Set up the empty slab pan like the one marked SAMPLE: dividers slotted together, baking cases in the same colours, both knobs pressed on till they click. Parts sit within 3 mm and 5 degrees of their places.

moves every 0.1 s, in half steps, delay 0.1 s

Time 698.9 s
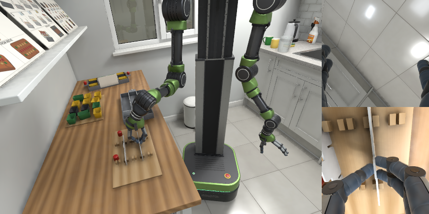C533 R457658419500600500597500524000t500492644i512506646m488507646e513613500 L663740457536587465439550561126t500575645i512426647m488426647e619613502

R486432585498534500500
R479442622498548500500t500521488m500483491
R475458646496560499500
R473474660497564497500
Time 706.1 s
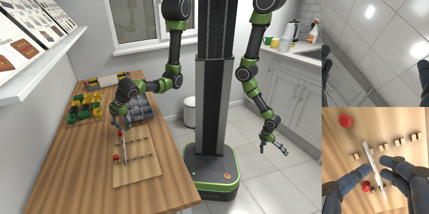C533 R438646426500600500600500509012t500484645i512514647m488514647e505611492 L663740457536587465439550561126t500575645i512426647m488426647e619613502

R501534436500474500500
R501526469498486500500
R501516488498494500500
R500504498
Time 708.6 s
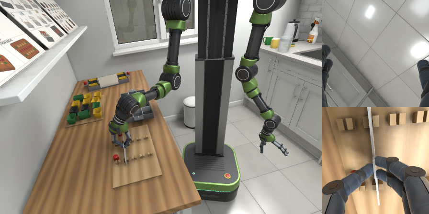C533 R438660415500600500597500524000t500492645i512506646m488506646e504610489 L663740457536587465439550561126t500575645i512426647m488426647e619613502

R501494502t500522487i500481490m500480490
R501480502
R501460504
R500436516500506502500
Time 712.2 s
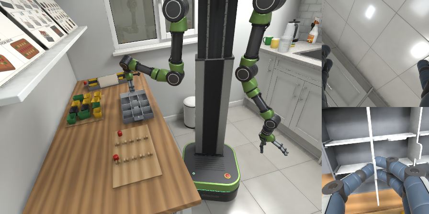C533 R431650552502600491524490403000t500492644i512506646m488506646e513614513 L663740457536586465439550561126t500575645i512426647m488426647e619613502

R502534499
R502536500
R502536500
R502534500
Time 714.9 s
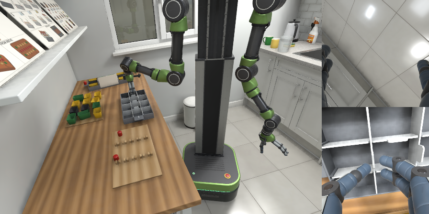C533 R432651551502599490524490404013t500485646i512514646m488515647e514614513 L663740457536586465439550561126t500575645i512426647m488426647e619613502

R502458500
hold
hold
hold
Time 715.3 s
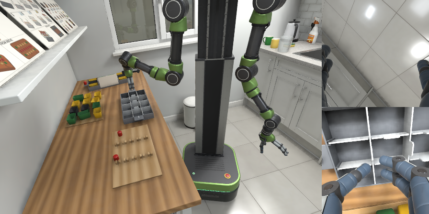C533 R432644551502599490524489404013t500485646i512514646m488515647e512614514 L663740457536586465439550561126t500575645i512426647m488426647e619613502

hold
B497499501
B489496507
B477491515
B464486523
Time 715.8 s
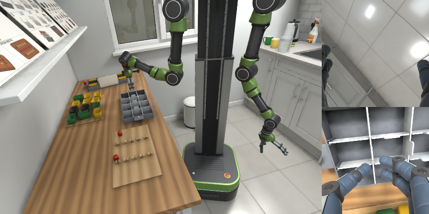C533 R431643551503599490525490404013t500485646i512514646m488515647e511614515 L664741459536587465438550561126t500575645i512426647m488426647e619613504

B454482528
B446478534
B441475538
B438474540
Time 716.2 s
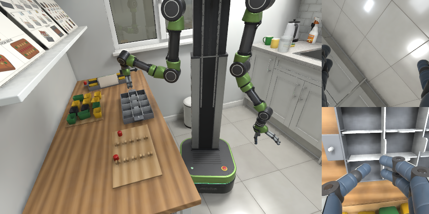C533 R424643560503599490533489406013t500485646i512514646m488515647e506614533 L664740490539587469433550554126t500575645i512426647m488426647e614613533

B439475539
B442476537
B448479533
B456482528
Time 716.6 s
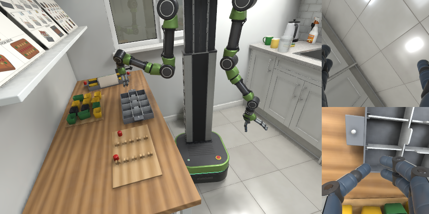C533 R415644568505599490542489410013t500485646i512514646m488515647e501614547 L661740521542586472428550548126t500575645i512426647m488426647e609613556

B466487522
B478491515
hold
hold
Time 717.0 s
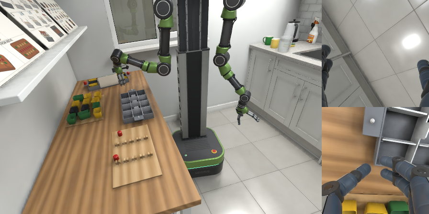C533 R409644574505599490548489413013t500485646i512514646m488515647e496614557 L657740543544586475425551543126t500575645i512426647m488426647e603613574

hold
R494498484500496500500 B499500500
R479500474500492502500
R458502451501486502500
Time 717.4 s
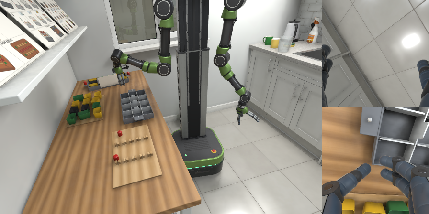C533 R409643571505599491549490414013t500485646i512514646m488515647e495614557 L657741542544587476425550543126t500575645i512426647m488426647e603613574

R444502427503480505500
R430502399503474505500
R422500380503470505500
R416500373503468505500
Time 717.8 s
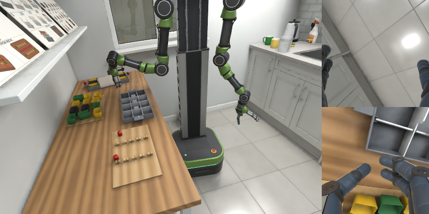C533 R400644562504600493557492419013t500485646i512514646m488515647e490613556 L657740543544586475425550543126t500575645i512426647m488426647e603613574

R414500372505468505500
R413502374504466507500
R415502374502468507500
R417506377503468505500
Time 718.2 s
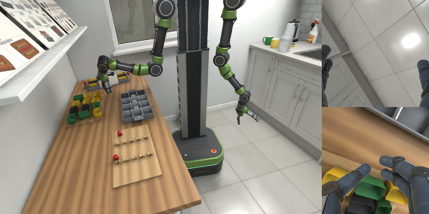C533 R386644541503600497572495430013t500485646i512514646m488515647e478610551 L657740543544586475425550543126t500575645i512426647m488426647e603613574

R420510382503470505500
R426518391503470505500
R435526404503474505500
R451532430501480504500
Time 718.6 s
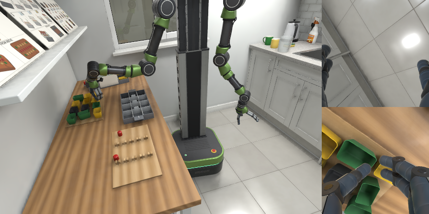C533 R372646521501600499583498444013t500485646i512514646m488515647e466605542 L657740543544586475425550543126t500575645i512426647m488426647e603613574

R469534458
R486526480500494502500
hold
hold
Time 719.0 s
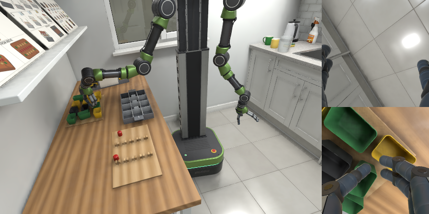C533 R365652511500600501587500452013t500485646i512514646m488515647e460601537 L657740543544586475425550543126t500575645i512426647m488426647e603613574

hold
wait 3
R503498503
hold
hold
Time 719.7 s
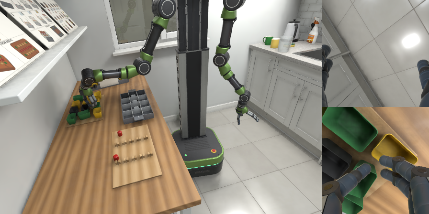C533 R365652511500600501588500452013t500485646i512514646m488515647e460601537 L657740543544586475425550543126t500575645i512426647m488426647e603613574

hold
Rt500501500i500499500m500510500
hold
Rm500511500
Ri500499500m500512500
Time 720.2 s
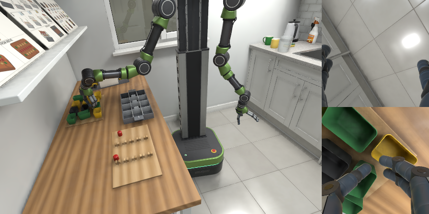C533 R365652511500600501588500452015t500485646i512514646m488523647e460601538 L657740543544586475425550543126t500575645i512426647m488426647e603613574

Rm500512500
Rm500510500
hold
hold
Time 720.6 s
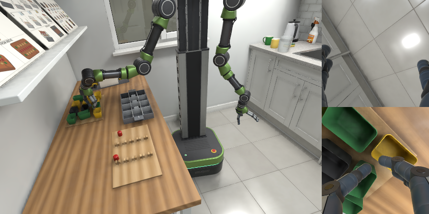C533 R365652511500600501588500452021t500485646i512513646m488534647e460601537 L657740543544586475425550543126t500575645i512426647m488426647e603613574

hold
R501512502
R499528504
R501542504
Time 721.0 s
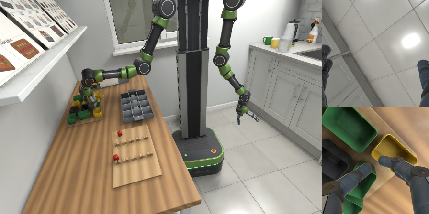C533 R365653511500600501588500452022t500486646i512513646m488537647e460601537 L657740543544586475425550543126t500575645i512426647m488426647e603613574

R499542504
R501530502
hold
hold
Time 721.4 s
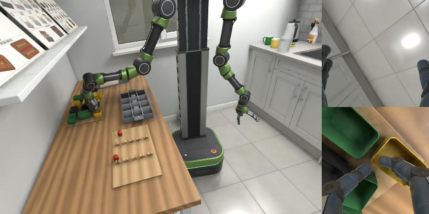C533 R365660511500600501588500452022t500486646i512513646m488537647e460601538 L657740543544586475425550543126t500575645i512426647m488426647e603613574

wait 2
Rt500503500i500496499
hold
Rt500503500i500496499
Rt500504499i500496498
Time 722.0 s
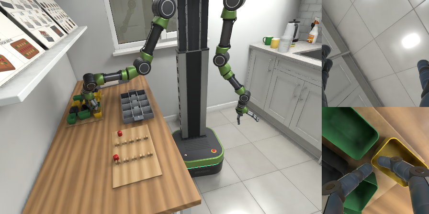C533 R365660511500600501588500452019t500488646i512511646m488537647e460601538 L657740543544586475425550543126t500575645i512426647m488426647e603613574

Rt500504499i500496498
Ri500496498
Ri500496499
R501498502500498500500i500496499
Rt500502499i500496498
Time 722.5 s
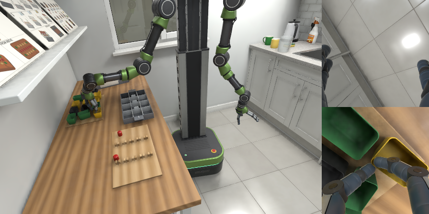C533 R365660511500600501588500452013t500491645i512506644m488537647e460601538 L657740543544586475425550543126t500575645i512426647m488426647e603613574

Rt500503499
Rt500504499
hold
hold
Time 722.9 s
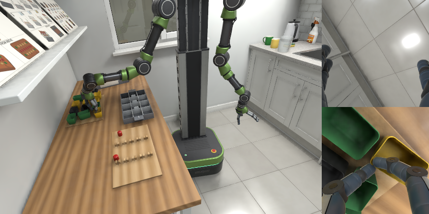C533 R365660511500600501588500453011t500492645i512505643m488537647e460601538 L657740543544586475425550543126t500575645i512426647m488426647e603613574

R502480500
R502460500
R502432500
R510414500
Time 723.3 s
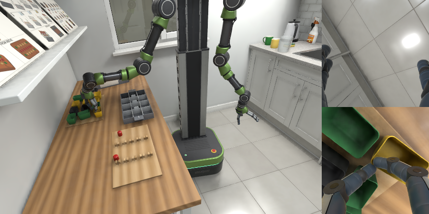C533 R365658511500600501588500453011t500493645i512506644m488537647e460601538 L657740543544586475425550543126t500575645i512426647m488426647e603613574

R546412499
R588422495500502500500
R628444492502502500500
R649462487
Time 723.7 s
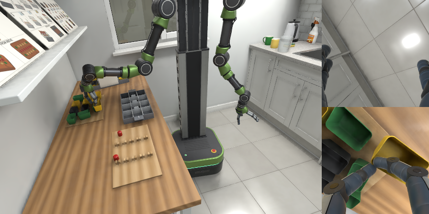C533 R371645511499600500588501453011t500493645i512506644m488537647e464603538 L657740543544586475425550543126t500575645i512426647m488426647e603613574

R660478485504502499500
R662486486504502499500
R662492486
R663494488504502499500
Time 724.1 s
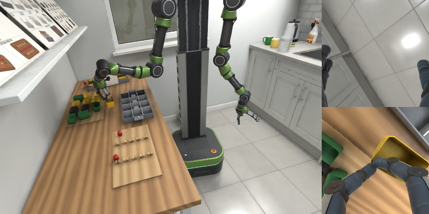C533 R399639508498600502587503452011t500493645i512506644m488537647e485611544 L657740543544587476425550543126t500575645i512426647m488426647e603613574

R663496488
R661496488
R660500487502502499500
R653504488504502499500
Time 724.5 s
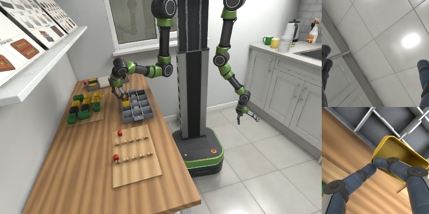C533 R422639506498600504587504451011t500493645i512506644m488537647e497614551 L657740543544587476425550543126t500575645i512426647m488426647e603613574

R643514489
R626522489
R595532492
R563536497
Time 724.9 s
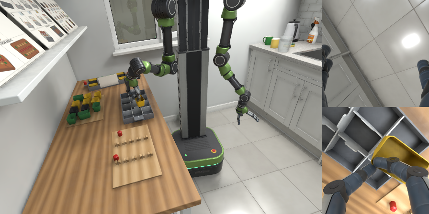C533 R446640503498600506587505451011t500493645i512506644m488537647e506614560 L657740543544587475425550543126t500575645i512426647m488426647e603613574

R533528500
hold
R504506501500500500500
hold
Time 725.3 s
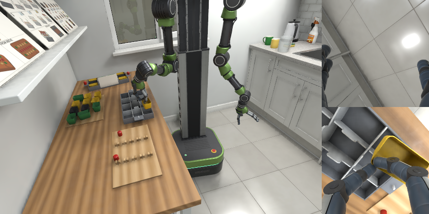C533 R454645503498600506587504450011t500493645i512506644m488537647e508614565 L657740543544587475425550543126t500575645i512426647m488426647e603613574

hold
hold
hold
R498508500500508500500
R496518499498514500500
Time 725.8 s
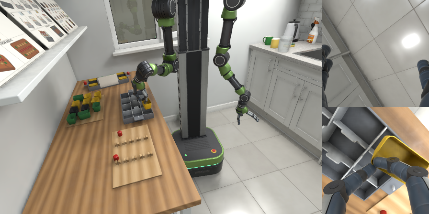C533 R454646503498600506586505450011t500493645i512506644m488537647e508614565 L657740543544587475425550543126t500575645i512426647m488426647e603613574

R496536499498514500500
R498552500
R500560502
R501558502
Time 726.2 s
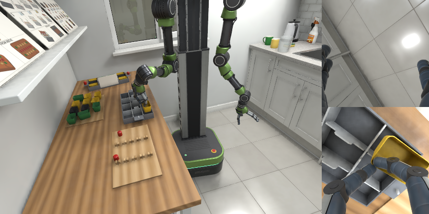C533 R453652502499600506583504445011t500493645i512506644m488537647e508614564 L657740543544587475425550543126t500575645i512426647m488426647e603613574

R501546502
R501534502
hold
R500510502
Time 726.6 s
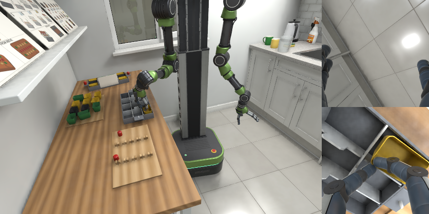C533 R453659502499600506583504445011t500493645i512506644m488537647e508614566 L657740543544587475425550543126t500575645i512426647m488426647e603613574

R500502500
hold
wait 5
R498500501
hold
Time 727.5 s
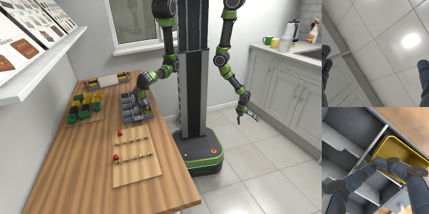C533 R453660502499600505583504445011t500493645i512506644m488537647e508614566 L657740543544587475425550543126t500575645i512426647m488426647e603613574

hold
hold
Rt500498500i500502500
hold
hold
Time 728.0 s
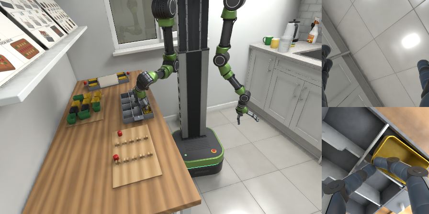C533 R453660502499600505583504445012t500493645i512506644m488537647e508614566 L657740543544587475425550543126t500575645i512426647m488426647e603613574

Rt500498500i500502500
Ri500503501
Rt500498500i500503501
Rt500497500i500503501
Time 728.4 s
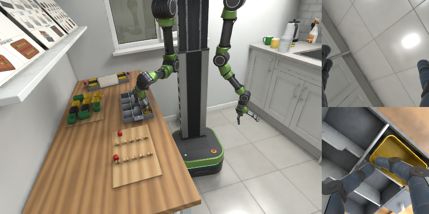C533 R453660502499600505583504445017t500489645i512510644m488537647e508614566 L657740543544587475425550543126t500575645i512426647m488426647e603613574

Rt500497500i500502501
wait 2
R502480500i500502502
R497462503t500499501
R472442520i500501501
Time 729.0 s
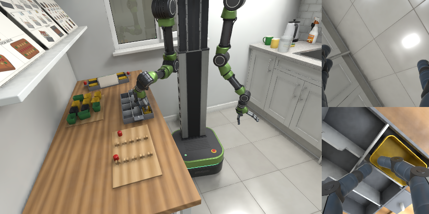C533 R453660502499600505583504445020t500487645i512512646m488537647e508614566 L657740543544587475425550543126t500575645i512426647m488426647e603613574

R443436542
R408444566
R385460583498498500500
R370476594
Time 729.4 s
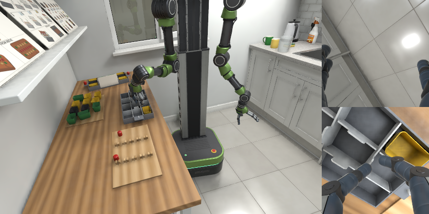C533 R443649509499600505583504445022t500486646i512513647m488537647e509614563 L657740543544587475425550543126t500575645i512426647m488426647e603613574

R365486599
R362490600500498502500
R362494600
R362496600500498502500
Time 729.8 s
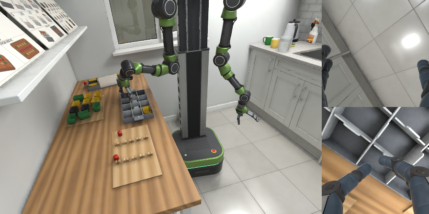C533 R424647523500600504584502445022t500486646i512513647m488537647e507614559 L657740543544587475425550543126t500575645i512426647m488426647e603613574

R362496600
R362496600498498501500
R362496600
R362496600
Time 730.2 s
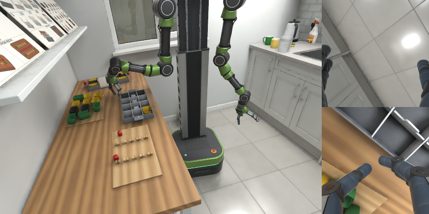C533 R401646539500600503584501446022t500486646i512513647m488537647e495614554 L657740543544587475425550543126t500575645i512426647m488426647e603613574

R365496599
R365494599500498502500
R365496597498498501500
R366498595
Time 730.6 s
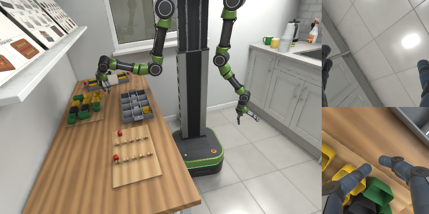C533 R379646555500600502585501447022t500486646i512513647m488537647e477610554 L657740543544586475425550543126t500575645i512426647m488426647e603613574

R370504594
R380512588498498501500
R392520579
R420530559
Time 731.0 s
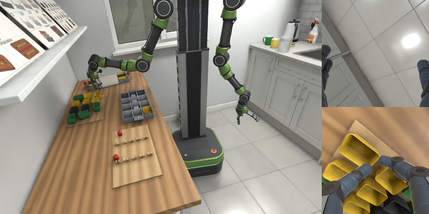C533 R357646570501600501585500447022t500486646i512513647m488537647e457602559 L657740543544586475425550543126t500575645i512426647m488426647e603613574

R448534537
R475528517
hold
hold
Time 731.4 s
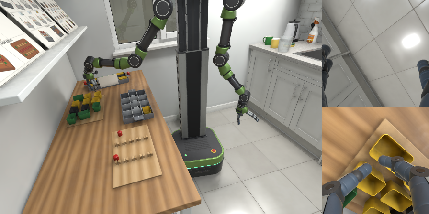C533 R346652578501600500585499448022t500486646i512513647m488537647e447595562 L657740543544586475425550543126t500575645i512426647m488426647e603613574

hold
hold
hold
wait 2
R502498499
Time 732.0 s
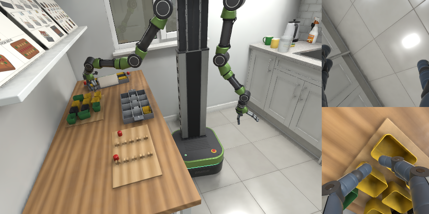C533 R346652579500600500585500448022t500486646i512513647m488537647e447595562 L657740543544586475425550543126t500575645i512426647m488426647e603613574

hold
hold
R500514502
R499530504500498500500
R499542504
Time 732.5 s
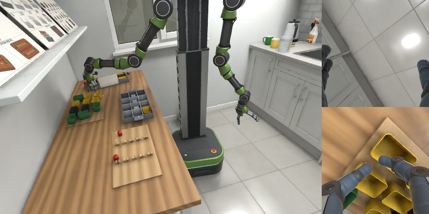C533 R346653578500600500585500448022t500486646i512513647m488537647e447595562 L657740543544586475425550543126t500575645i512426647m488426647e603613574

R501542502
R502530500
hold
hold
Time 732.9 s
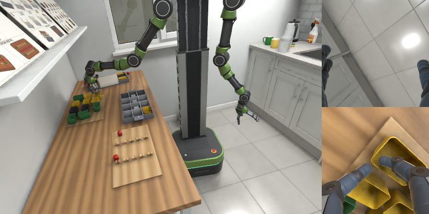C533 R345660579500600500586500449022t500486646i512513647m488537647e446594562 L657740543544586475425550543126t500575645i512426647m488426647e603613574

hold
Rt500503500i500496499
hold
Rt500503500i500496499
Rt500504499i500496499
Rt500504499i500496499
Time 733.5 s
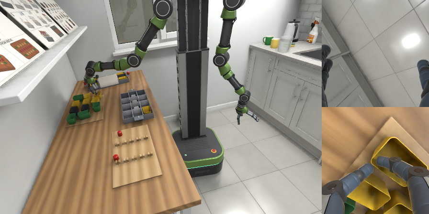C533 R345660579500600500586500449016t500490646i512509646m488537647e446594562 L657740543544586475425550543126t500575645i512426647m488426647e603613574

Ri500496498
Ri500496498
Ri500496498
Rt500502499
hold
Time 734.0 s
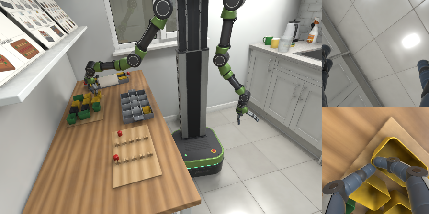C533 R345660579500600500586500449012t500492645i512506644m488537647e446594562 L657740543544586475425550543126t500575645i512426647m488426647e603613574

hold
R502480500t500502499
R502460500
R504430501
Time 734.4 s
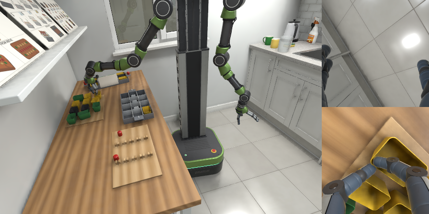C533 R345659579500600500586500449012t500492645i512506644m488537647e446594562 L657740543544586475425550543126t500575645i512426647m488426647e603613574

R513412499
R550410496
R593422490502500500500
R635446486
